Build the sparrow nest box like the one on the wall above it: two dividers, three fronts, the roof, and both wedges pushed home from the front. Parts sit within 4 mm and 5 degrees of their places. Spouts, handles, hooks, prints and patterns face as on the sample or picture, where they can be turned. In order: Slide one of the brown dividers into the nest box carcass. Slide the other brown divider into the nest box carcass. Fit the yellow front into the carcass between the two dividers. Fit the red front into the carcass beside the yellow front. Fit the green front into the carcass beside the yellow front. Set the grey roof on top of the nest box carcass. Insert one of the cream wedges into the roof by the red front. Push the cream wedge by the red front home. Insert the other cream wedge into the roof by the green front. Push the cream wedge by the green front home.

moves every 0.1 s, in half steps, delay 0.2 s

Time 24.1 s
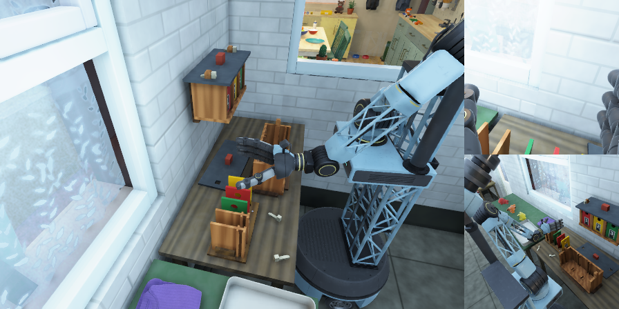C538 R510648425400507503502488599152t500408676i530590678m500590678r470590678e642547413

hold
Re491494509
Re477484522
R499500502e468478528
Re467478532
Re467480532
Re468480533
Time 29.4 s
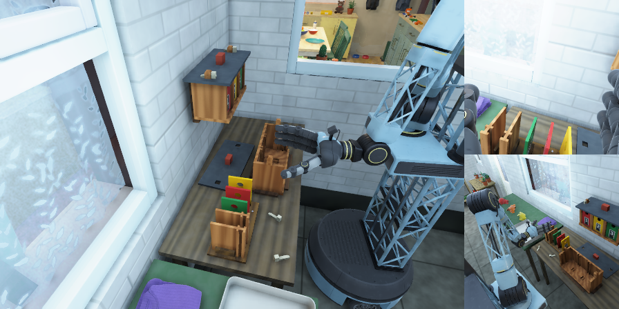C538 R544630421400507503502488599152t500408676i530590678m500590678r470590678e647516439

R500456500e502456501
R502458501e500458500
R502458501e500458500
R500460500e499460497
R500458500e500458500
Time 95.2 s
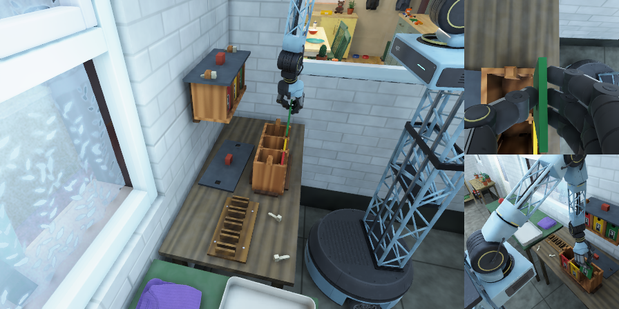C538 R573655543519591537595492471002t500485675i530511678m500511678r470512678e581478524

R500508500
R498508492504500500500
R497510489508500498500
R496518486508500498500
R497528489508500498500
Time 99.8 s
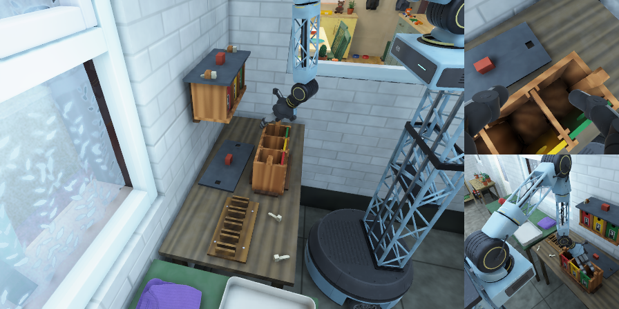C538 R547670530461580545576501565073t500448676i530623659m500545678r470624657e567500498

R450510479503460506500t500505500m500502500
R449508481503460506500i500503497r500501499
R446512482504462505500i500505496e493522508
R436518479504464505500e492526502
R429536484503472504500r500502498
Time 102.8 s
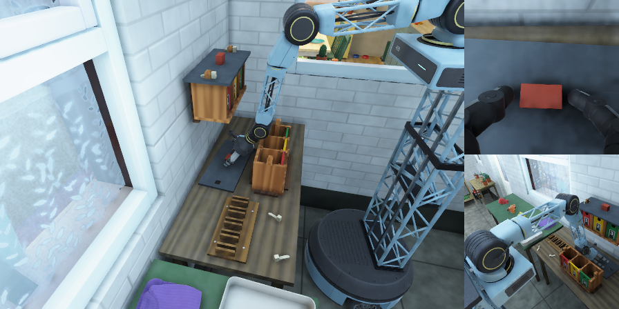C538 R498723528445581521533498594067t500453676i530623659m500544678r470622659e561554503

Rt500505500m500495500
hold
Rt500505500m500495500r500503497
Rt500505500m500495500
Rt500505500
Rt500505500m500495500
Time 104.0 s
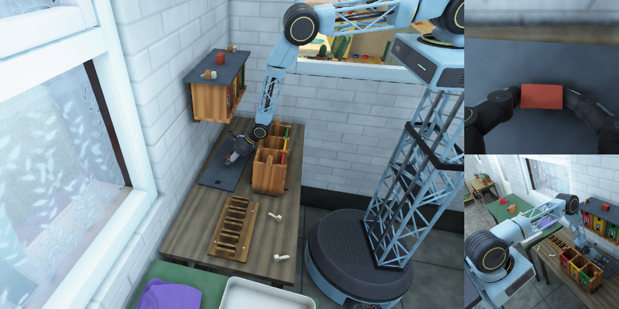C538 R498723528445581521533498594045t500464676i530622659m500533678r470621660e561554502

Rt500529490i500493505m500458482r500495504
R501494498t500528490i500492506r500494505
R501476498t500529490i500495504m500458482r500495504
R503452499501500503500i500498501r500496503
R514428499502498505500
R528412495501496510500
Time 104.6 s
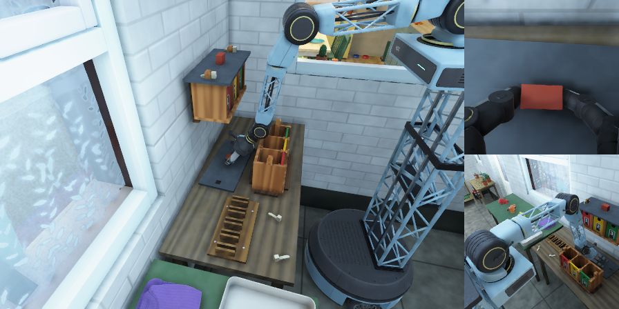C538 R498720528445581521533498594041t500466675i530609670m500531677r470612668e561550503

R541406493504494514500t500528490i500502498r500498501
R549406493505492516500e503426504
R550406491505492516500e505428496
R544402490503492515500r500497502
R530398496503496511500r500495503
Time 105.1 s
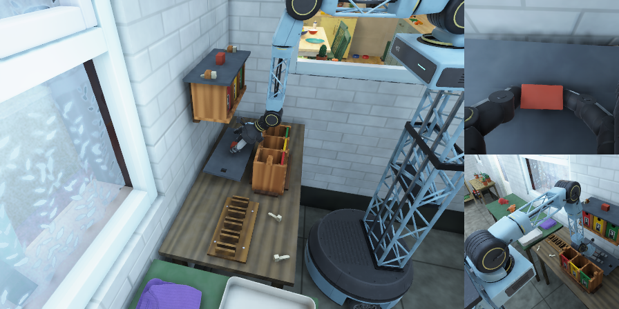C538 R507697526436574521528498596041t500466675i530602674m500531677r470608670e561529504

R518394501
R524400497r500498501e521402495
R543410492499500497500r500498501e524408490
R569434487498500492500e523424492
R589458483496500486500e521440495
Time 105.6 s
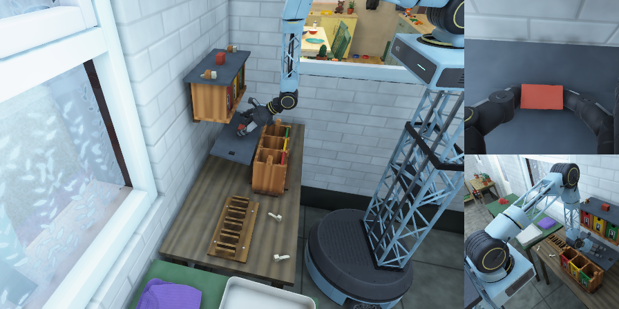C538 R516671525431570520526498596041t500466675i530602674m500531677r470603673e566505504

R602478481497500485500
R605490480497500485500
R600498480496500486500r500498501
R592506482497500489500e500500500
R569516486498500492500e495516497
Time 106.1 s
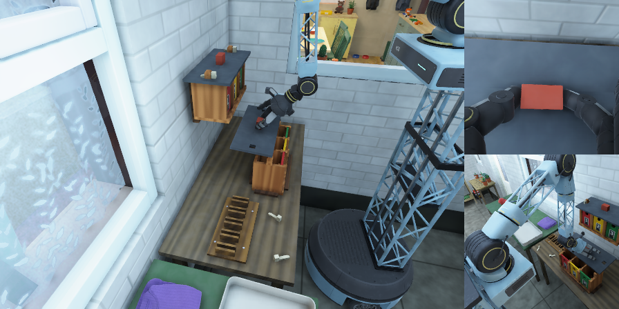C538 R540663520440578518526498597041t500466675i530602674m500531677r470602673e570494504

R546522491e490526497
R523516495499500497500
hold
hold
hold
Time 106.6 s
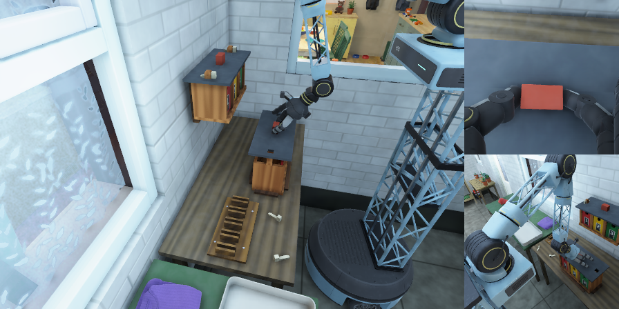C538 R554667517444581517526498597041t500466675i530602674m500531677r470601674e568498503

R498508499501500498500
R496518498
R498524499501500498500
R503524499
R502528501
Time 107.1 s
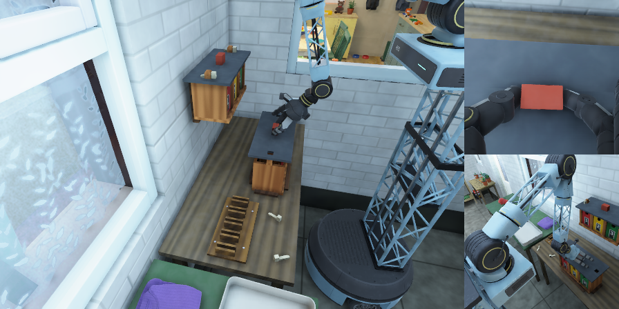C538 R553670516444581517526498597041t500466675i530602674m500531677r470601674e567501503

R502532501
R502532501
R501528498
R501516498
hold
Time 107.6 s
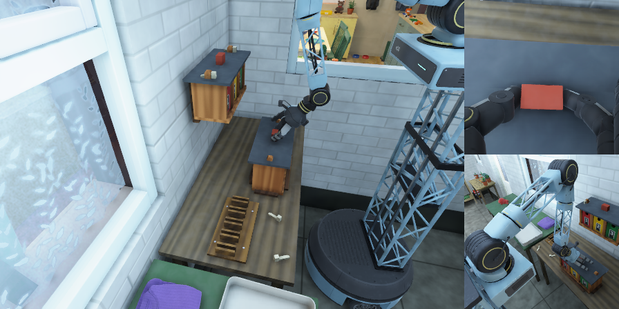C538 R553678517445582517526497597041t500466675i530602674m500531677r470601674e564510504

hold
R502500501t500515496i500503498m500478493
Rt500501500i500501500m500499500r500501500
Rt500499500m500501500r500501500
Rr500499500
Rt500499500r500499500
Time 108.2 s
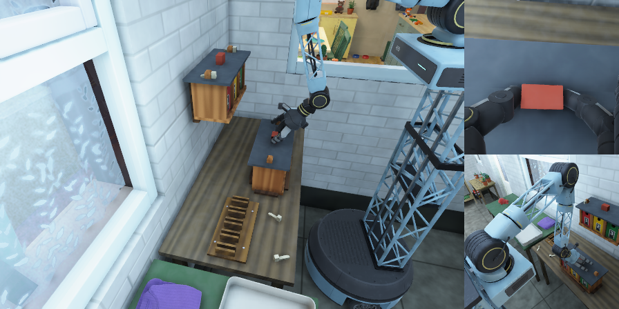C538 R554680516445581517526497597045t500465676i530602674m500533678r470602674e564511504

Rt500499500m500500499r500501499
Rt500495500i500505497m500504500r500506497
Rt500492500i500513491m500508501r500514491
Ri500511493r500513491
Rt500496500i500514489
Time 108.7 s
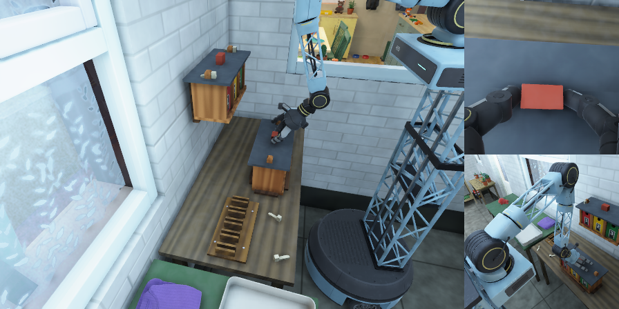C538 R554680516445582517526497597053t500461676i530607671m500537678r470608670e564511504

Ri500511491m500501500r500510492
Ri500509492r500509493
R500486500i500509492r500507494
R500462500i500505496e510460494
R499444486499502497500i500505496r500502498e517436477
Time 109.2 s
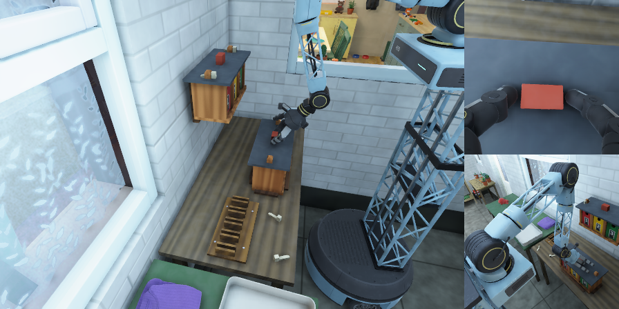C538 R553679516445582517526497597060t500457676i530620661m500541678r470623658e564510504

R498436458497506496500e522422455
R499450427498510495500r500504496
R497478402498512495500
R497500389498512492500i500502498
R497510384498514492500r500504496e510492389
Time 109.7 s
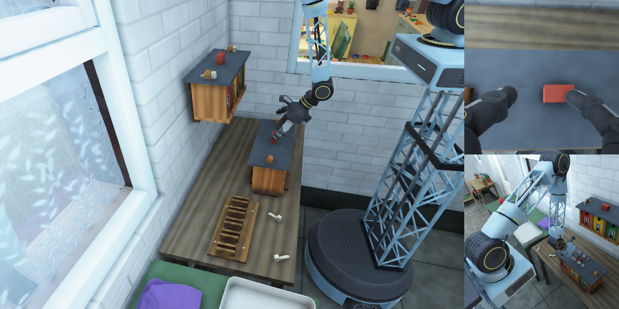C538 R553667503448584519531498595060t500457676i530623659m500541678r470622659e569495490

R497508384498514492500e517494386
R498508383498512492500e522494389
R497508384498512492500e527494396
R498508387498512492500e533496395
R498506387497514494500
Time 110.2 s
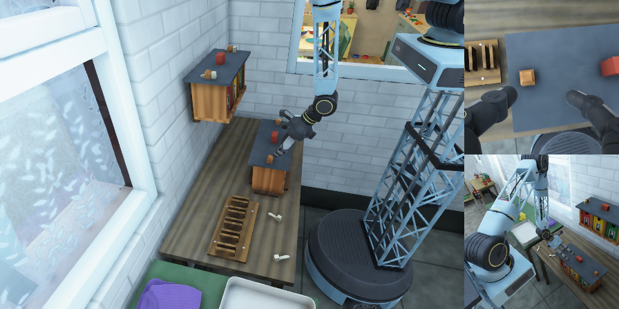C538 R553669472457588523543497590060t500457676i530623659m500541678r470622660e573493462

R497506384497514494500
R498514387498512492500
R497528393498512492500
R497550409498514492500i500503497
R498578433498514492500e502574446
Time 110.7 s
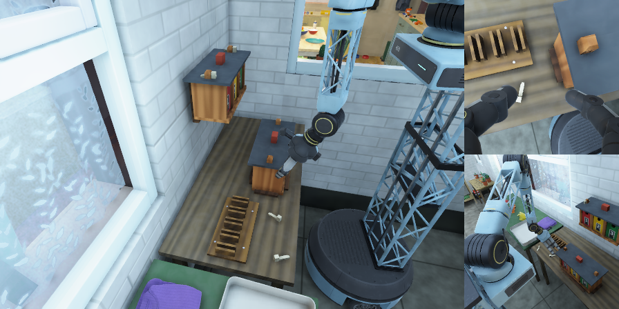C538 R552673442466591525553496585060t500457676i530623659m500541678r470622660e583495436

R497598460497512494500e485594469
R498608483496508495500e477602488
R499610497497506496500
R501608503497508496500
R501594503497506496500
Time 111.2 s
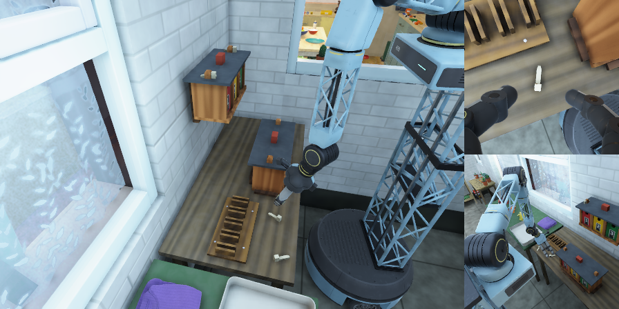C538 R552699432474593527561494579060t500457676i530622659m500541678r470622660e580520427

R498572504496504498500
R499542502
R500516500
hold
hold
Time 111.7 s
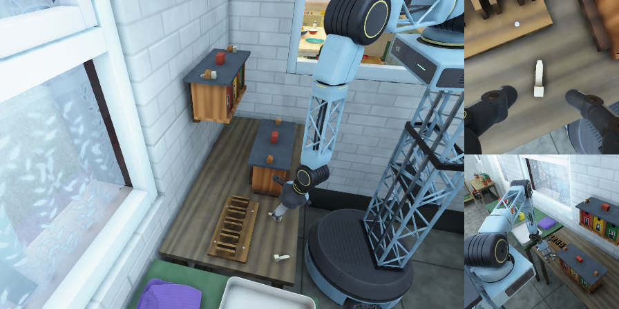C538 R552715432477594526564494577060t500457676i530622659m500541678r470622660e577536429

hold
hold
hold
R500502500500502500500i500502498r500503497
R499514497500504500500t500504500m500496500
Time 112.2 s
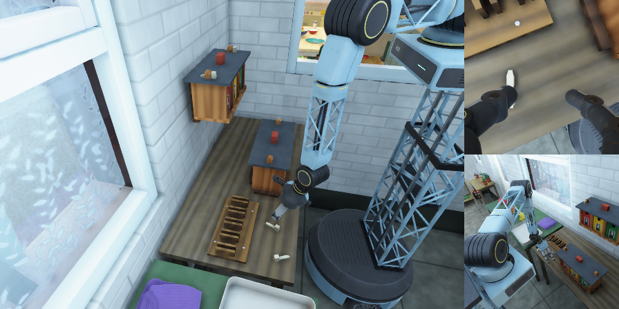C538 R552715432477594526564495577060t500457676i530622659m500541678r470622660e577536429

R498528495500504500500t500507500m500492500
R498540495t500510500i500503497m500490500
R499544497500502500500t500512500m500489500
R500540500t500504500m500498500e506538494
R500530500t500507499i500502498m500488497r500502498
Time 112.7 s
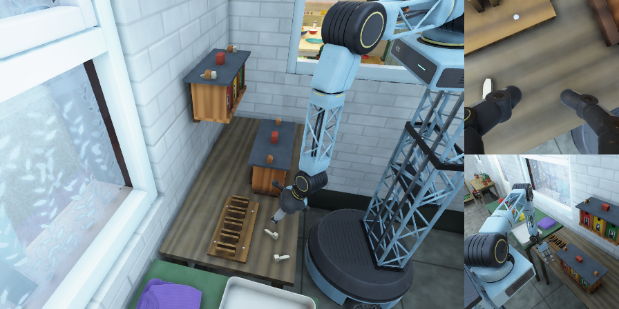C538 R551723431478594527566494575042t500466676i530621660m500531678r470621660e577544430

R500516500t500501500i500504496m500498500r500504496
R500506500t500504500i500504496m500496500
Rt500503500i500504496m500496500r500505496
Rt500513496i500501499m500480493r500501499
R502498501t500522492i500497502m500467485r500497503
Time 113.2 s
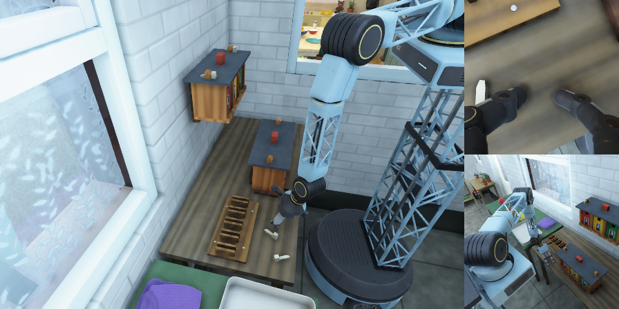C538 R551727431477594526566495575030t500471675i530620661m500525678r470621661e577548429

R501480498t500519493i500494505m500475489r500492506
R498458495t500493504i500509492m500517507r500504496
R494442481t500489505i500512490
R490440467501502498500i500510492
R482456445501504498500
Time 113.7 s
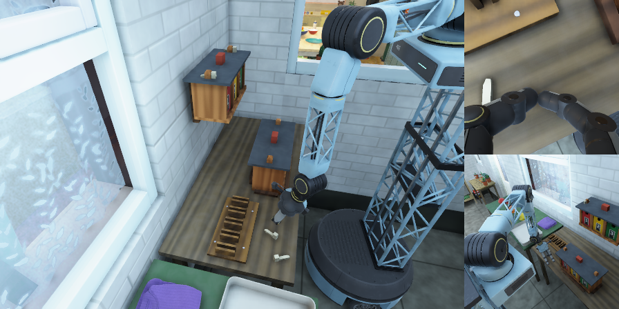C538 R551719429477594526566495575014t500479674i530621660m500516676r470622659e577541429

R476482427501504498500
R478508424501504498500
R481526435500504500500
R490542460
R497550485
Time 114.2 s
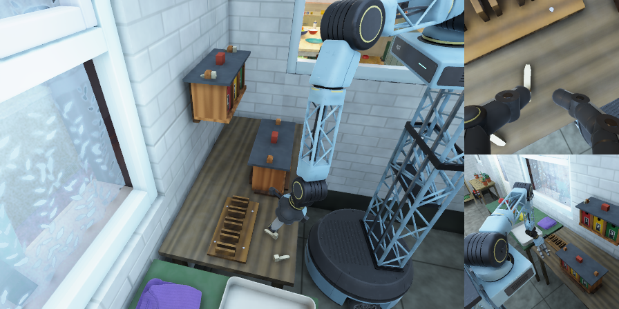C538 R545716412480594528569493572027t500474676i530625657m500524678r470625657e576543430

R499550497e509548491
R500542500e508540493
R500524500e506524494
hold
hold
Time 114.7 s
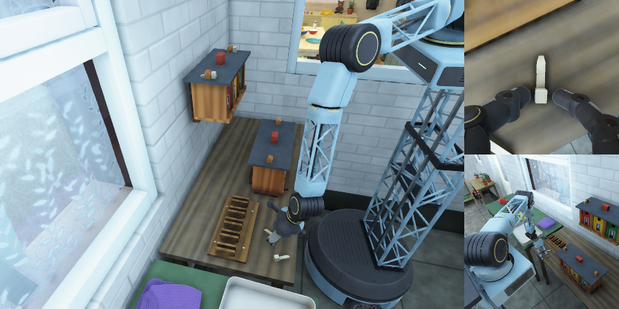C538 R545727410479594528569494572026t500475675i530625657m500524678r470625657e578554429

Rt500498501
Rt500500501m500498500
Rt500503501m500495500
Rt500504501m500495500
Rt500504500m500495500
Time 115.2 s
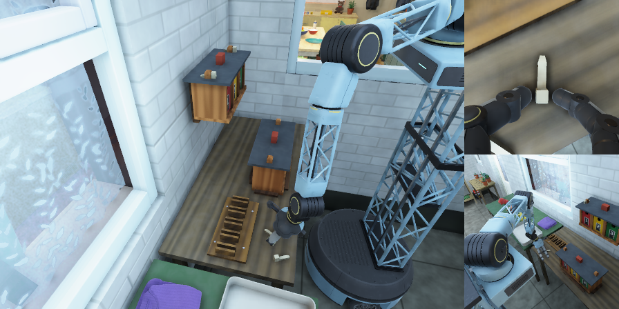C538 R545727410479594527569495572023t500476676i530625657m500522678r470625657e578554428

Rt500505500m500495500
Rt500505500m500495500
Rt500505500m500495500
Rt500505500m500494500
Rt500505498i500499501m500492497r500499501
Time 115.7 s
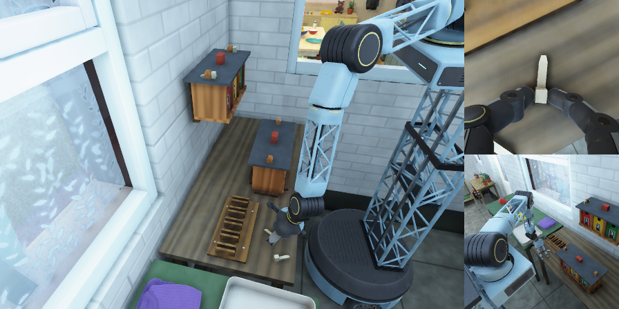C538 R544726410479594527569495572013t500480676i530625657m500516679r470625657e578554428

Rt500516493i500494505m500476488r500495504
Rt500525487i500493506m500463478r500493506
Rt500527486i500492506m500461476r500492506
R503500504t500527487i500492506m500460476r500492506
R503480504i500492506r500492506
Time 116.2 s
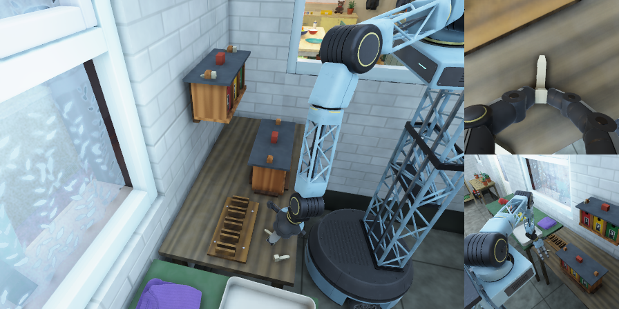C538 R545727410479594527569494572008t500482675i530618662m500513678r470618662e578554428

R501454503t500524489i500492505m500463478r500492505
R497430501t500520492i500492505m500469484r500492505
R499418502501496498500t500515494i500492505m500476488r500492505
R500404500501492498500t500514495i500492505m500477489r500492505
R502394501500490500500t500518493i500492505m500473486r500492504e503394504
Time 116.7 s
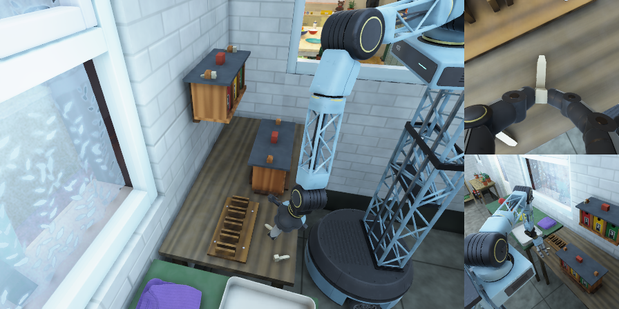C538 R545714410479594527568494573008t500482675i530606671m500514678r470606670e577541429

R502390501500488500500t500520491i500493503m500469483r500492504e507394504
R502390501501486498500t500523489m500465480r500493504e508394514
R501392503501486498500t500525488i500497501m500462477
R503396511503486499500t500526487i500498501m500460476
R514412537503486499500
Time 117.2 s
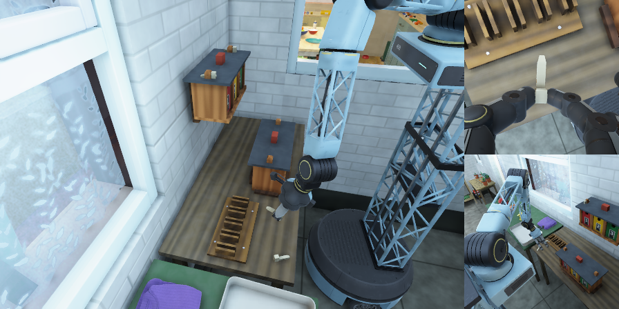C538 R545685410476594524559495581008t500482675i530596675m500513678r470596676e579512432

R523436565500484500500t500526487
R531466590500484500500
R534488601501486498500t500524489i500499500m500463478
R536500604501488498500t500519492i500496501m500470484r500497501
R536504604500488500500t500513495i500495502m500478489r500496501
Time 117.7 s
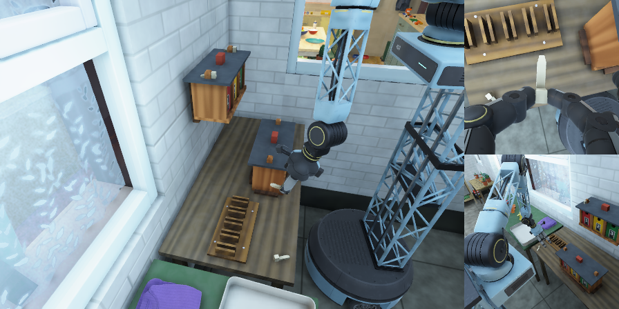C538 R551671428472594521546494588007t500482675i530595676m500513678r470594677e582493438

R536502604500488500500i500498501m500478490r500497501
R536502604501488498500i500501500r500501500
R536502604501486498500t500516493i500503499m500474487r500503499
R536504602500486500500t500519492m500470484
R522516592500488500500t500522490m500467481
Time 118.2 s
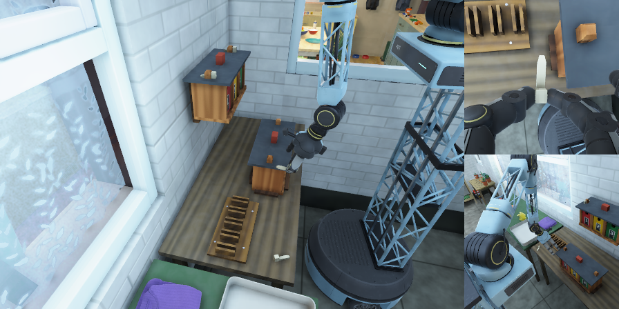C538 R561671455471594517535494593008t500482675i530592677m500514678r470593677e574492458

R508530577500488500500t500524489m500463479
R492538548t500526487m500460475
R481536522500494500500
R485522506t500524489m500463478
Rt500519492i500498501m500470484r500497501
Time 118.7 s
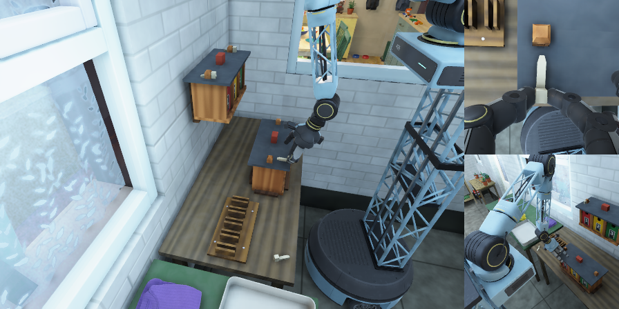C538 R562679472469594514527494596007t500482675i530593677m500514678r470594677e567500476

Rt500513495i500496502m500477489r500496501
Rt500511496i500498501m500480491r500498501
Ri500501500r500501500
R495506502502498501500i500502499r500503499
R486510504504498502500
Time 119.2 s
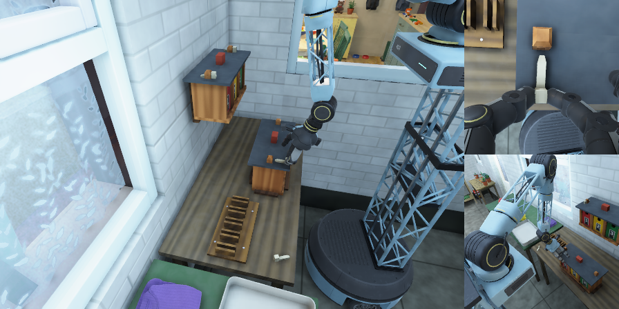C538 R562679472469594514526494596009t500482676i530591678m500514678r470592678e567501476

R482508504i500502499
R482504504
Rt500513495m500478490r500501499
hold
R497502501t500516493m500474487
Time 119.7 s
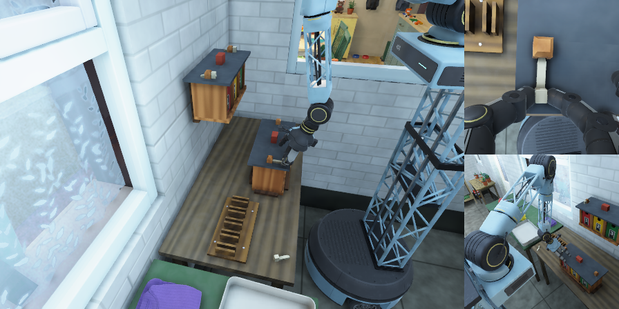C538 R558681473468594515525493596008t500482675i530594677m500514678r470594677e567502475

Rt500519492m500470484
Rt500515494m500475488
Rt500505498m500491497
R496502503t500499500m500501500
R495502502
R494502503t500499500
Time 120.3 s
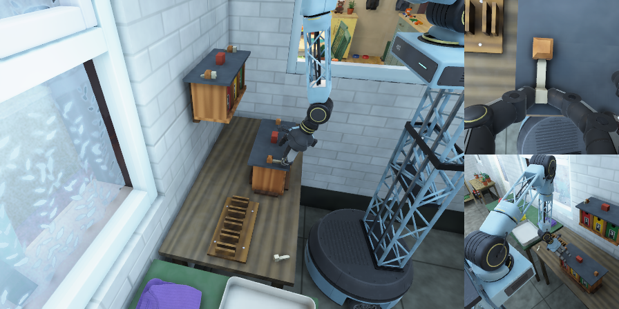C538 R558681473468594515525493596010t500481675i530594677m500515678r470594676e567502475

Rt500498500m500500499
R495500502t500496500m500502499
R495496502500498500500t500492501i500510495m500508500r500510495
R497492501501494498500t500487501i500517491m500513500r500520489
R500488500502484496500t500488500i500521488m500512500
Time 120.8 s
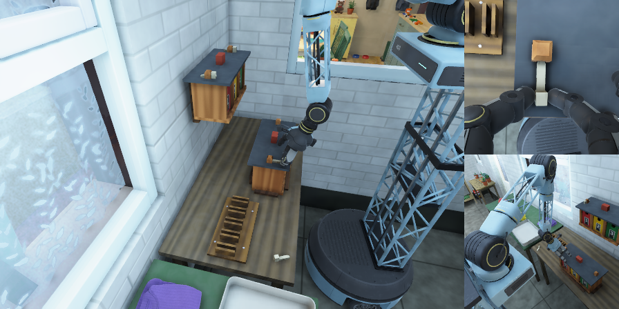C538 R557681473468594515525493597018t500478675i530596676m500519678r470596675e567502475

R500488500504472493500t500488500i500516489m500511500r500515490
R496486503505460491500t500489500i500512491m500510500r500512491
R496482503504450489500t500488500i500505496m500511500r500510492
R496482503505446487500t500488500i500505495m500511500
R495482504505446487500t500488500i500505496m500512500r500503497
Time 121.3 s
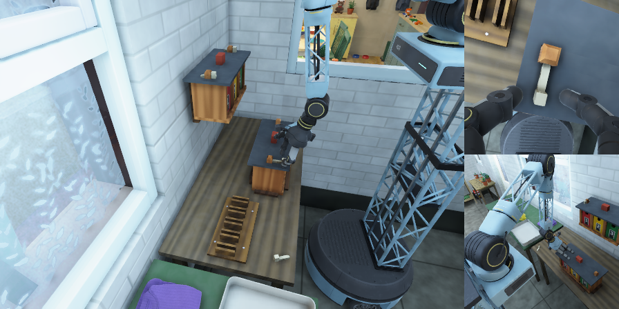C538 R556677473471595509495489599052t500461676i530618663m500536678r470621660e569496475

R495484502505448487500t500488500i500505496m500512500
R494484503505448487500t500488500i500505496m500511500r500501499
R489490503505446487500t500492500i500504496
R485496506507446488500t500496500
R484500505507446488500i500502498
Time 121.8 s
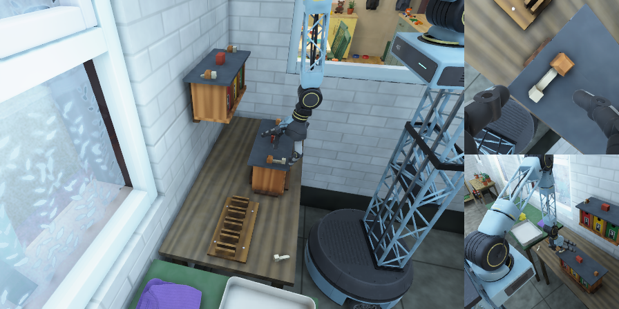C538 R555673474480598501447488584085t500444676i530623659m500553678r470624657e571490475

R480498503505448487500
R482498504506448485500i500503497
R483500507505448487500i500504496
R485502503504454489500
R490506501505462491500i500503497
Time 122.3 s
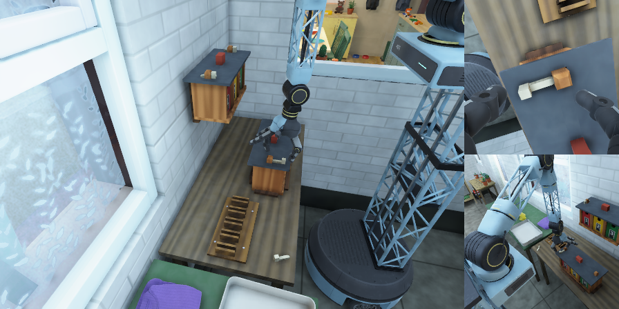C538 R551673475491600500412493547087t500443676i530621660m500554678r470624657e571490476

R496512500504472493500
R498520499502482496500
R500528500501492498500i500503497
R499530502
R500518500500500500500i500503497
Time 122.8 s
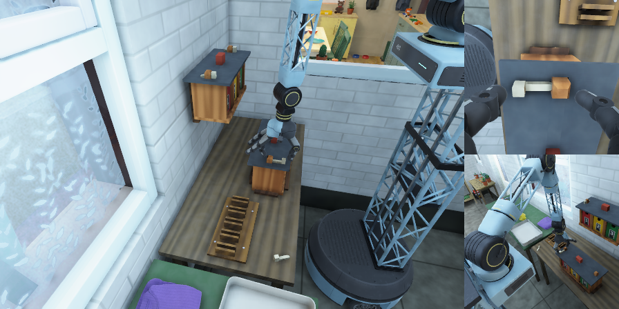C538 R549677475497600501403497525087t500443676i530620662m500554678r470624657e569494476

R503506499i500503497
Ri500506495
hold
R499500502t500501500m500498500
R496498503t500505500i500503497m500495500
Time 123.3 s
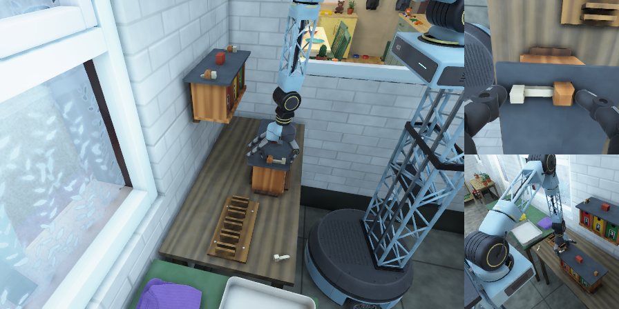C538 R549680475497600501403497525087t500443676i530622660m500554678r470624657e569496476

R496498503
R496498503499500502500t500505500m500495500
R496500503t500499500m500495500
R495500502501500503500m500495500
R495502502501500503500m500495500
